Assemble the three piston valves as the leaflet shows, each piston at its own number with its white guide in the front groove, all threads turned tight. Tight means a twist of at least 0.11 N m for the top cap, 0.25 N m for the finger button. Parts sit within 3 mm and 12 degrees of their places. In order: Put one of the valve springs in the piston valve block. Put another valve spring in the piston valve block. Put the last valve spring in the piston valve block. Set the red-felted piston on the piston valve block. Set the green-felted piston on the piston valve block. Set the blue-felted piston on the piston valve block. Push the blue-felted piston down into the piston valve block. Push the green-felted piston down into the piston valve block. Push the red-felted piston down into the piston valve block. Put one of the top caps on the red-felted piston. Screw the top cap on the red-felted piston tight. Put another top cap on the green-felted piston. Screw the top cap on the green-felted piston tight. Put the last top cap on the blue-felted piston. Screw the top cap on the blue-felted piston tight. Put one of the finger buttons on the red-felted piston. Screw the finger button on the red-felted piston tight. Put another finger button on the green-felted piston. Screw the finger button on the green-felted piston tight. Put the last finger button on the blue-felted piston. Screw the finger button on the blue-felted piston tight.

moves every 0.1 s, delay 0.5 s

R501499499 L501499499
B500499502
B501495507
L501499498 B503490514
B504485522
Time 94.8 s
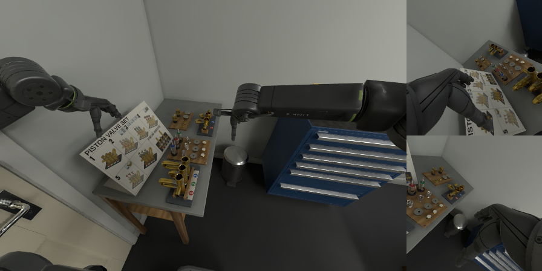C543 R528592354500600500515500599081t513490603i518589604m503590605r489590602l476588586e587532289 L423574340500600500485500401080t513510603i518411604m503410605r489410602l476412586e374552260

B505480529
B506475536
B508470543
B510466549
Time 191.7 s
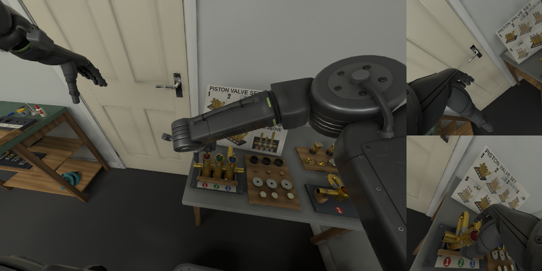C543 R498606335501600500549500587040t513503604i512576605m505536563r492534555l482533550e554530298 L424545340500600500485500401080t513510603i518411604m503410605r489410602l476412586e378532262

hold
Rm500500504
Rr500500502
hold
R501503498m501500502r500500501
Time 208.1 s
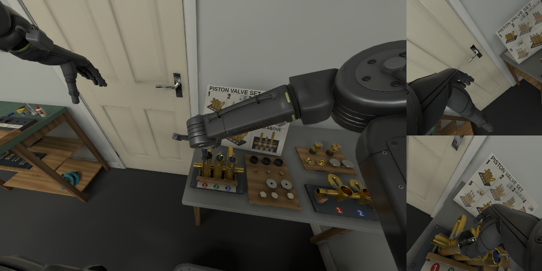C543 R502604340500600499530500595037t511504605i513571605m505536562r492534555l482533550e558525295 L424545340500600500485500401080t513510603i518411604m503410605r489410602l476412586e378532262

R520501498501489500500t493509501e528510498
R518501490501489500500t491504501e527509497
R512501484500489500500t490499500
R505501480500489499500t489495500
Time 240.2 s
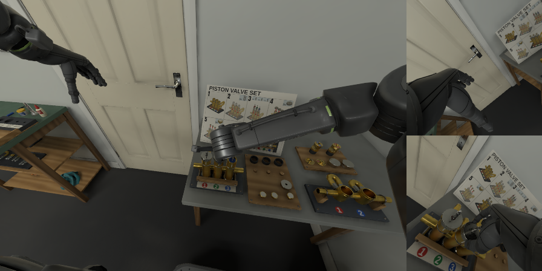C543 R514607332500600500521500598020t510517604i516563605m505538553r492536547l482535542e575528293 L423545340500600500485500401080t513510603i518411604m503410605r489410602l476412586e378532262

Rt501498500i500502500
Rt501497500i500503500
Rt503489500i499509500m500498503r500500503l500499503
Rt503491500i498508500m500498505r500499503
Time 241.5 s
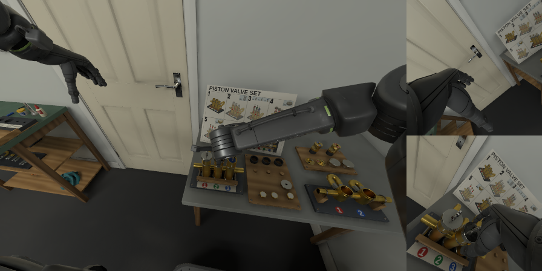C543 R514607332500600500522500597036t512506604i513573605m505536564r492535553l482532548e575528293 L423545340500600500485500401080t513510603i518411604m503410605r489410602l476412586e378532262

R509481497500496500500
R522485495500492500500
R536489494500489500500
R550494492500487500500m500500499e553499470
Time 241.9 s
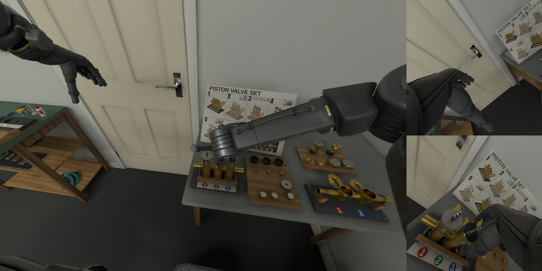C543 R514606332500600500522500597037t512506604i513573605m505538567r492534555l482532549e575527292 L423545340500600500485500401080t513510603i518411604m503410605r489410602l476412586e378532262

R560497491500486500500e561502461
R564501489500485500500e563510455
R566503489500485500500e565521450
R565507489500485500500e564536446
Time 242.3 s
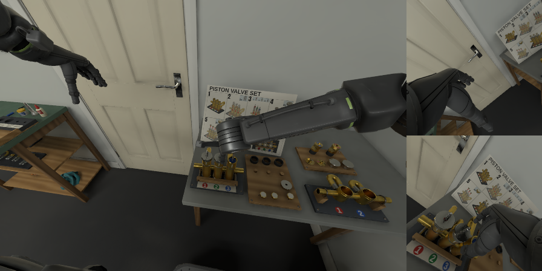C543 R520600331500600500515500599036t512506604i513573605m505537563r492534556l482533550e583524288 L424545340500600500485500401080t513510603i518411604m503410605r489410602l476412586e378533262

R566510490500486500500e558544443
R566515489500486500500e549548441
R566518489500486499500e538543442
R563523489500485499500e528539446
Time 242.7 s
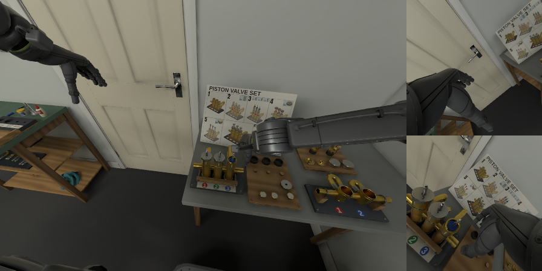C543 R540600329500600500498500600036t512506604i513573605m505537562r492534556l482533550e604526274 L423545340500600500485500401080t513510603i518411604m503410605r489410602l476412586e378533262

R560529490500485499500e520532452
R552537492500485500500
R543543493500486500500
R529545495501487499500e504518490
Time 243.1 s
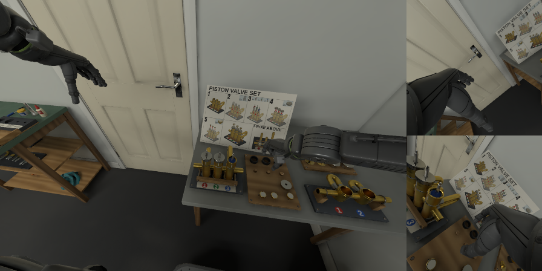C543 R562605326499600500481500598036t512506604i513573605m505537562r492534556l482533550e622542254 L423545340500600500485500401080t513510603i518411604m503410605r489410602l476412586e378533262

R517542497501490499500
R507534498501493499500
R502524498
R500514499
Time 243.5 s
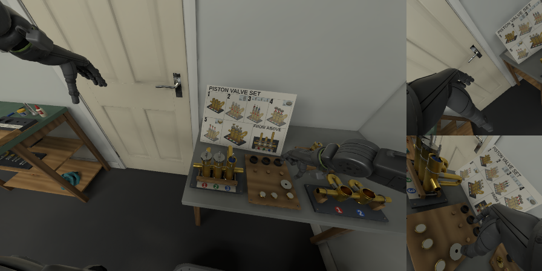C543 R580616323499600499464500593036t512506604i513573605m505537562r492534556l482533550e627551241 L423545340500600500485500401080t513510603i518411604m503410605r489410602l476412586e378533262

R500507499
hold
hold
hold
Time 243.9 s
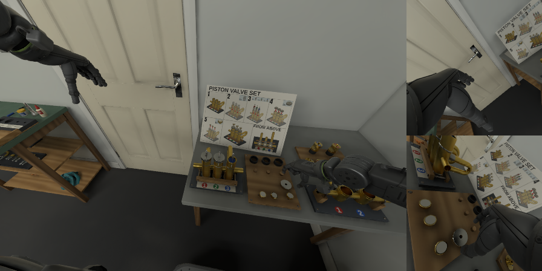C543 R585629322500600500456500590036t512506604i513573605m505537562r492534556l482533550e627555241 L423545340500600500485500401080t513510603i518411604m503410605r489410602l476412586e378533262

hold
hold
R499499499
R498499499
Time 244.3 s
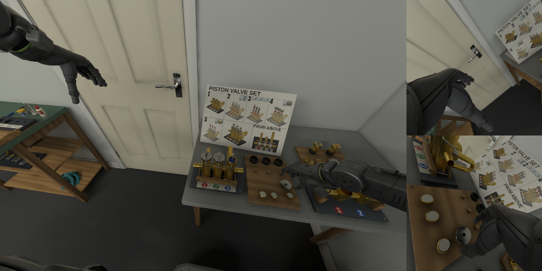C543 R585630322500600500455500589036t512506604i513573605m505537562r492534556l482533550e627556242 L423545340500600500485500401080t513510603i518411604m503410605r489410602l476412586e378533262

hold
hold
R500499499
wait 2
R500504500t501503500i500497500
R501509500499500500500t501507500i500493500r500500499
R501514500t501502500i500499500r499500500
R501516499t500507500i500494500
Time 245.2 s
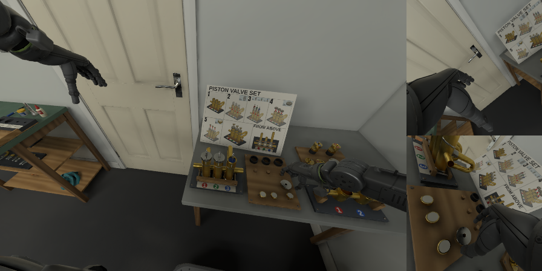C543 R584630322500600500455500589036t512506604i513573605m505537562r492534556l482533550e627556242 L423545340500600500485500401080t513510603i518411604m503410605r489410602l476412586e378533262

R500515499t500499500i500501500
R500513499
R500509499
R500505499r501500500
hold
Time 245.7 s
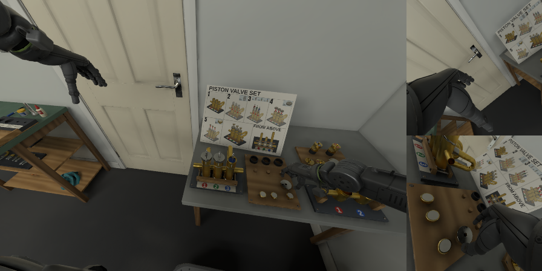C543 R585634323500600499455501589030t513510604i513569606m505537562r492533555l482533550e627557243 L423545340500600500485500401080t513510603i518411604m503410605r489410602l476412586e378533262

hold
hold
Rt500503500i500497500
Rt500505500i500496500
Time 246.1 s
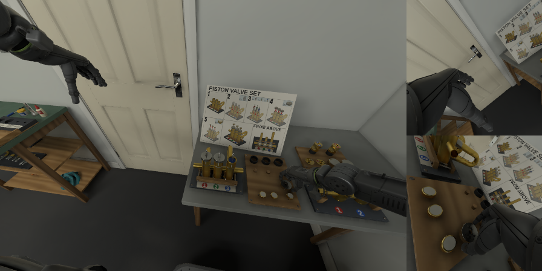C543 R585638323500600499455501589031t513510604i513569606m505537562r491533556l482533550e626558245 L423545340500600500485500401080t513510603i518411604m503410605r489410602l476412586e378533262

Rt500505500i500495500
Rt500505500i500495500
Rt500504500i500495500
Rt499500500i500499500
Rt500504499i500495499m500500499r500500499
Rt501509498i501490498m500500497r500500498l500500498
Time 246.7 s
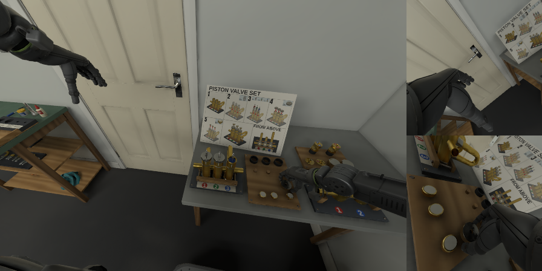C543 R585638323500600499455501589026t513513604i513566606m505537562r492534556l482533550e626558245 L423545340500600500485500401080t513510603i518411604m503410605r489410602l476412586e378533262

R500498499t501512498i501488498r500500497l501500498
R500490499m500500497
R499478499t501513498i501488498m500500497r500500498l501500498
R494461500r500500498
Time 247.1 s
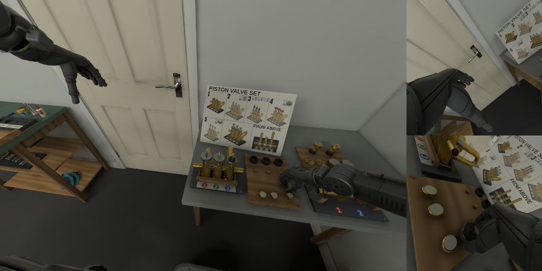C543 R585638323500600499455501589024t513514605i513564606m505537562r492534556l482533550e626558245 L423545340500600500485500401080t513510603i518411604m503410605r489410602l476412586e378533262

R488448501500499500500m500500497r500500498l500500498
R478441502500498500500r500500498l500500498
R469439503
R459442505500497500500m500500498r499500498l500500498
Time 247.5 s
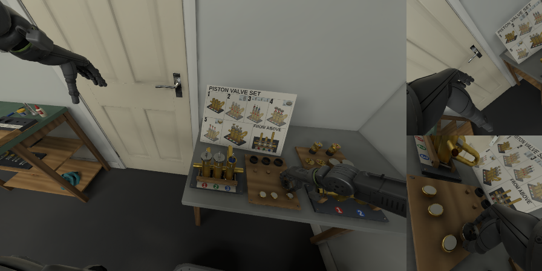C543 R585637322500600499455501589022t513515604i513563605m505537559r492533553l483533548e626557244 L423545340500600500485500401080t513510603i518411604m503410605r489410602l476412586e378533262

R452446506e492479525
R447452507500497500500e487476534
R443457507m500501498r500501499l500501499e484475538
R439462508500497500500e479474543
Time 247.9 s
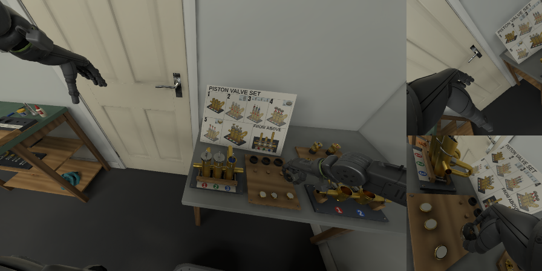C543 R580620323500600500454500589022t513515604i513563605m505537556r492533550l483533546e627553242 L423545340500600500485500401080t513510603i518411604m503410605r489410602l476412586e378533262

R437466508e474474545
R435472508501497500500e469476547
R437477508r500501499l500501499e466478545
R442485507501497501500e467483540
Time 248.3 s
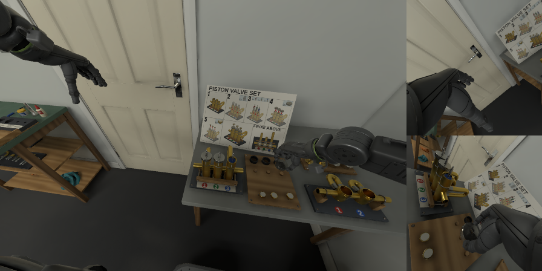C543 R564602326500600500452501588022t513515604i513563605m505537554r492533549l482533544e624546251 L423545340500600500485500401080t513510603i518411604m503410605r489410602l476412586e378533262

R452493505e470488533
R467503503500498501500
R481512501
R492516500r500501499
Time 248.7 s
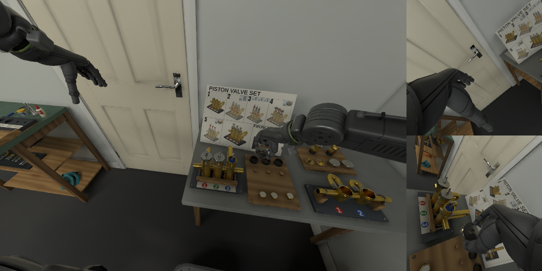C543 R543591329501600500450501586022t513515604i513563605m505538552r492534548l482534543e614537267 L423545340500600500485500401080t513510603i518411604m503410605r489410602l476412586e378532262

R498517499
R500511499
hold
hold
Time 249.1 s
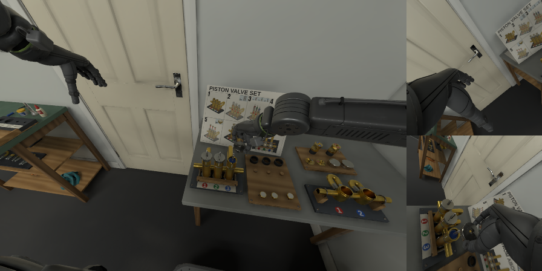C543 R528590331501600500447501585022t513515604i513563605m505538552r492535547l482535543e606535276 L423545340500600500485500401080t513510603i518411604m503410605r489410602l476412586e378533262

hold
hold
R501500499500499500500
hold
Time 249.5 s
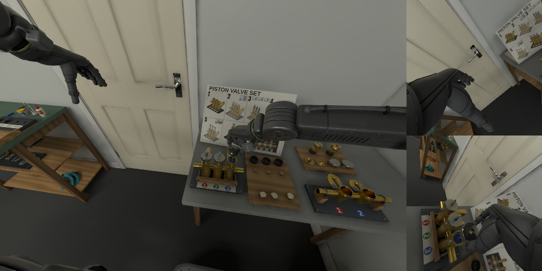C543 R526595331500600500447500585022t513515604i513563605m505538552r492536547l482535543e605537277 L423545340500600500485500401080t513510603i518411604m503410605r489410602l476412586e378533262

R501501499
R501503500
R501506500
R501508500
R501509499
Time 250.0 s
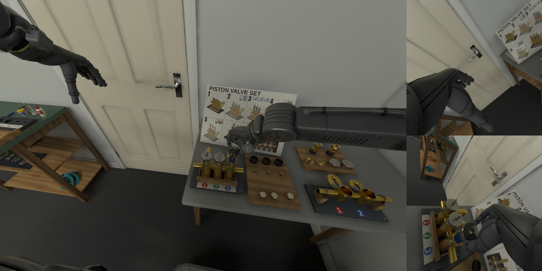C543 R526595331500600500447500585022t513515604i513563605m505538552r492536547l482535542e605537277 L423545340500600500485500401080t513510603i518411604m503410605r489410602l476412586e378533262

R501508498
R501507498
R501507499
R501509499
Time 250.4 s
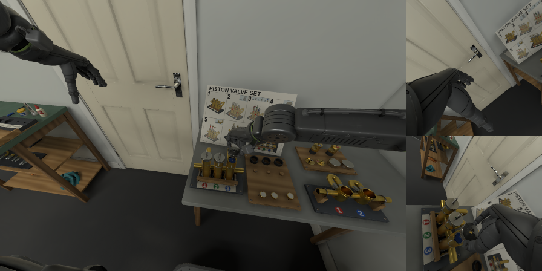C543 R526597331500600500446500584022t513515604i513563605m505538552r492536547l482535542e605538278 L423545340500600500485500401080t513510603i518411604m503410605r489410602l476412586e378533262

R500511499
R500513499
R500513499
R501511499
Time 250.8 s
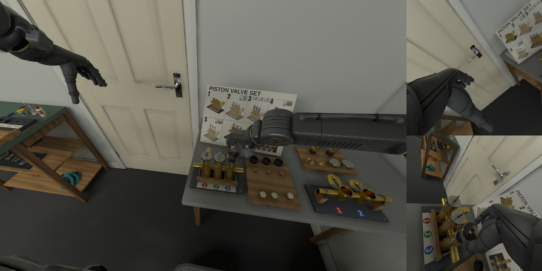C543 R526600331500600500446501584022t513515604i513563605m505538552r492536547l482535542e605540278 L423545340500600500485500401080t513510603i518411604m503410605r489410602l476412586e378533262

R501508498
R501505498
R501503499501503500500
R501501499500520500500e492499507
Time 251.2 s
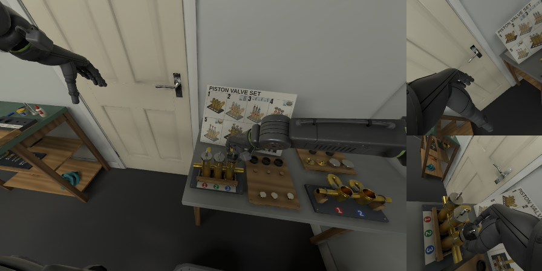C543 R526604331500600500446500584022t513515604i513563605m505538552r492536547l482535542e605542279 L423545340500600500485500401080t513510603i518411604m503410605r489410602l476412586e378533262

R501501499500538500500
R501500499500553500500e472494522
R500500499501558500500e460480526
R501500499501560500500e448464526
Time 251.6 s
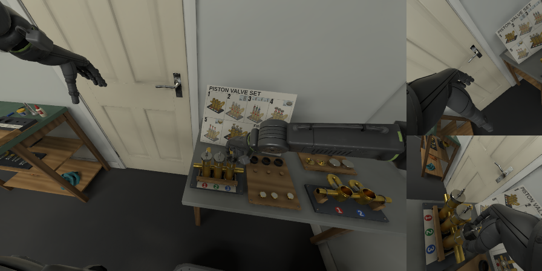C543 R526606331500600500447500585022t513515604i513563605m505538552r492536547l482535542e605544279 L423545340500600500485500401080t513510603i518411604m503410605r489410602l476412586e378533262

R501500499501560499500e436454524
R502500499501561499500e428454519
R502499499501558499500e430459513
R502499499501542499500e448474507
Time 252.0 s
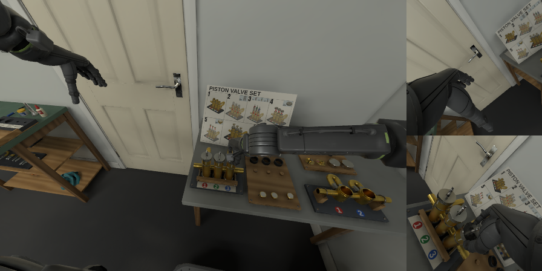C543 R526606331500600499494501600022t513515604i513563605m505538552r492536547l482535542e598542285 L423545340500600500485500401080t513510603i518411604m503410605r489410602l476412586e378533262

hold
hold
hold
hold
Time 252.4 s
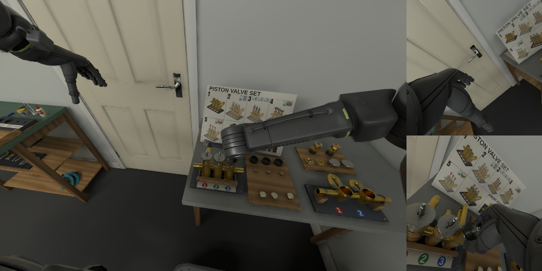C543 R527606331499600500559501581022t512515604i513562605m505538552r492536547l482535542e577527292 L423545340500600500485500401080t513510603i518411604m503410605r489410602l476412586e378533262

hold
Rt501507499i501495499
Rt499500500i500499500e495496499
Rt500499500i500501500
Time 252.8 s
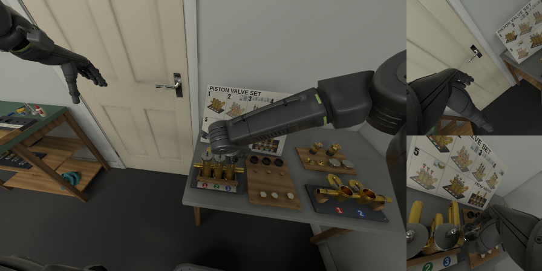C543 R527606331500600501574500567023t512514604i513562605m505538552r492536547l482535542e570523292 L424545340500600500485500401080t513510603i518411604m503410605r489410602l476412586e378532262

Rt500499500i500502500
Rt500499500i500503500
Rt500498500i500503500
Rt501493500i500508500m500499504r500499501l500499503
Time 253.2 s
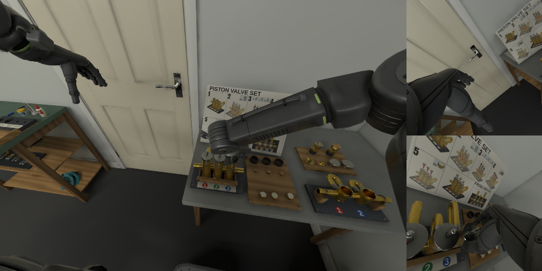C543 R527606331500600500574500567024t512514604i513562605m505538552r492536547l482535542e570523292 L424545340500600500485500401080t513510603i518411604m503410605r489410602l476412586e378532262

Rt501494500m500498506r500499505
Rt501497500m500499507r500499504l500498505
Rm500500505r500499506l500499502
R501498499m500500504l500500501
R501495500r500500504l501500501
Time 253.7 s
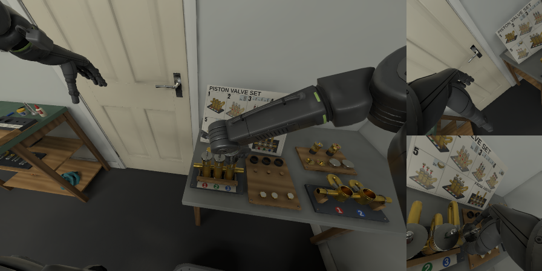C543 R527606331500600500574500567028t512511604i513565605m505538552r492536547l482535543e569522292 L424545340500600500485500401080t513510603i518411604m503410605r489410602l476412586e378532262

R503494502r500500502l501500503
R506494504l501499502
R506496509500499500500
R503497515500495500500l500500501
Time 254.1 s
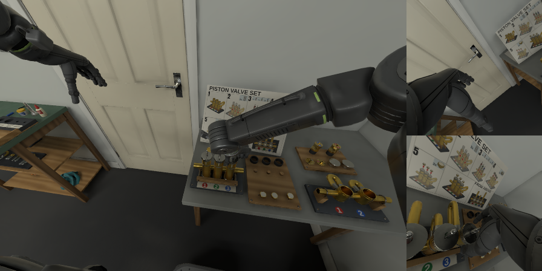C543 R527606331500600500574500568035t513507604i513572605m505537560r492534552l481533547e569522292 L424545340500600500485500401080t513510603i518411604m503410605r489410602l476412586e378532262

R500499520500492500500t500501500e499503502
R502500522500490500500e500504502
R506501520500490500500t501504500e505503500
R512501516500490500500t502508501e511503498
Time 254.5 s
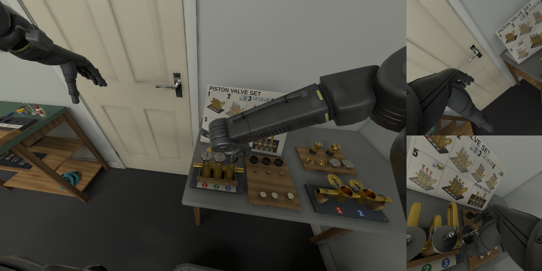C543 R528605332500600500574500568035t513507604i513572605m505536562r492534555l482533549e570521291 L424545340500600500485500401080t513510603i518411604m503410605r489410602l476412586e378532262

R517501510501489500500t499510501e516501495
R521501503501489500500t496512500
R520501494501489500500t492510500
R515500486500489500500t491505499
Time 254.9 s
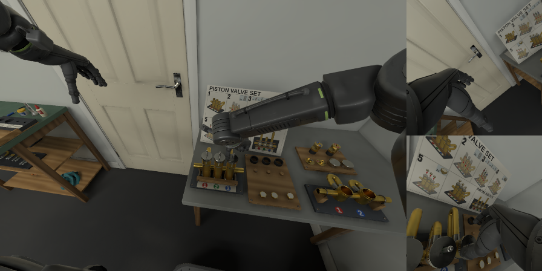C543 R528604339500600500568500574041t513500604i513572605m505536562r492534555l482533550e571522292 L424545340500600500485500401080t513510603i518411604m503410605r489410602l476412586e378532262

R507499482500489500500t493500500
R499499481500489500500t499496500
R492500482500489500500t501494500
R486501485500489500500t503493500
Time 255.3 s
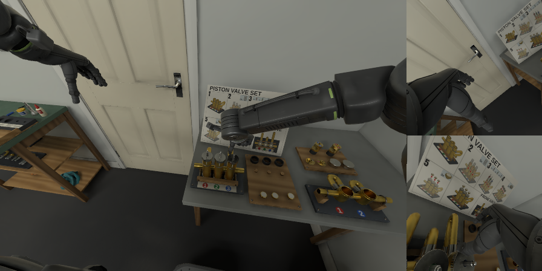C543 R533604342500600500558500581031t518511605i513572605m505536562r492534555l482533550e578522289 L424545340500600500485500401080t513510603i518411604m503410605r489410602l476412586e379532262

R481500490500489500500t505492500
R478500496500489500500t506493501e488499505
R478500504500490500500
R480501511500490500500t506497501
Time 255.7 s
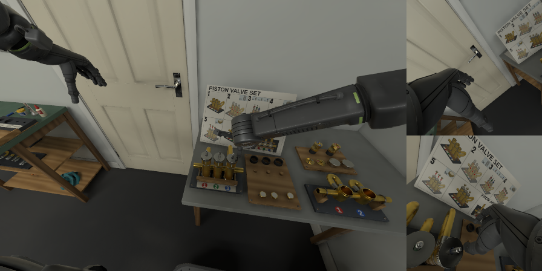C543 R535604337500600500547500588028t509514604i513572605m505536562r492534555l482533550e582521287 L423545340500600500485500401080t513510603i518411604m503410605r489410602l476412586e378532262

R486501516500490500500t505499500
R493501519501489501500
R500501519501489501500t504503500
R508501517501490500500t502506500
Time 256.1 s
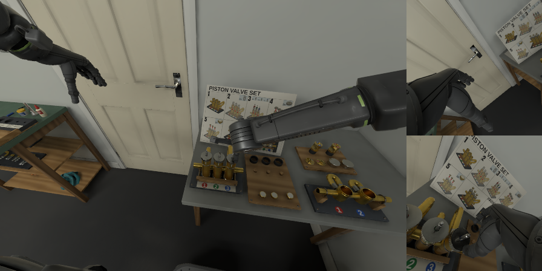C543 R529604334500600500535500594035t511506604i513572605m505536562r492534555l482533550e579520288 L423545340500600500485500401080t513510603i518411604m503410605r489410602l476412586e378532262

R514501513501490500500t499509500
R518501507501490500500t495510501
R519501499501489500500t493510501
R518501490500489500500t491504501e526507490
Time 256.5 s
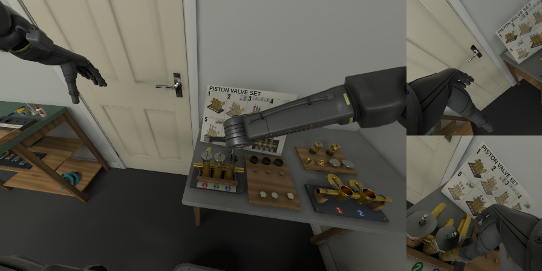C543 R524604340500600499524501597042t516499604i513572605m505536562r492534555l482533550e579522289 L423545340500600500485500401080t513510603i518411604m503410605r489410602l476412586e378532262

R512501484500489500500t490500500e528512490
R505500479500489500500t489496500e525512491
R497500478500489500500t491491500
R490500480500489500500t496489500
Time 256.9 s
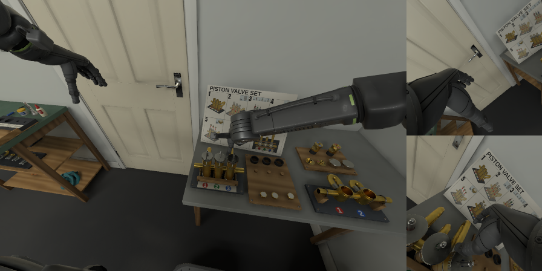C543 R528604344500600500512500599032t522509604i513572605m505536562r492534555l482533550e584523287 L424545340500600500485500401080t513510603i518411604m503410605r489410602l476412586e379532262

R483500485500489500500t500490500
R479501491500489500500t502493500
R478501498500490500500t504495500
R480500505500490500500t505497500
